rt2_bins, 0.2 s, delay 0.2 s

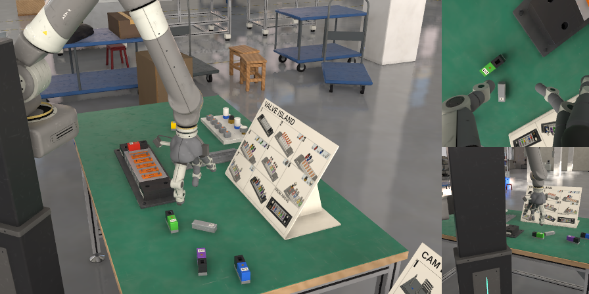R 199 -414 98, 0 1 -100, 100 2 0, 83, tips 0 -55 176, 30 125 157, 0 52 178, -30 125 157. Base. Camera -910 -951 809, 84 33 -42, 37 -93 0

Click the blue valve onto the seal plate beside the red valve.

0 102 96 126 129 128 148 114 128 128 128 128 128 128 128 128 128 128 128 128 128 128 128
